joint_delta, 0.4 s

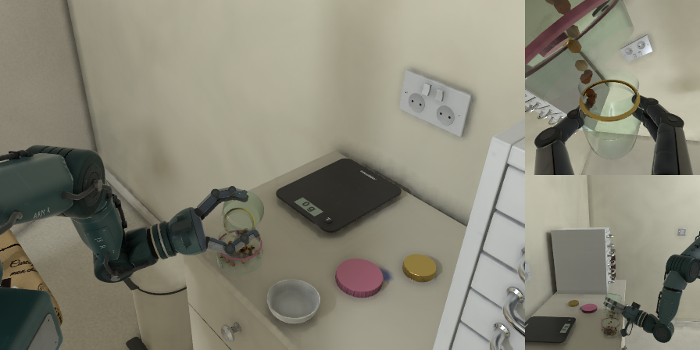R joints -82 -5 106 59 66 -98 -72, 307 518 118, 93 30 23, -38 78 50, 54, tips 0 -36 121, 10 31 123, -10 32 123. Torso joints 909. Camera 409 -179 681, -9 82 -57, 99 11 0

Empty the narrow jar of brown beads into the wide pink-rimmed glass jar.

R500500500500499499499485t500536490i500470491m500470491
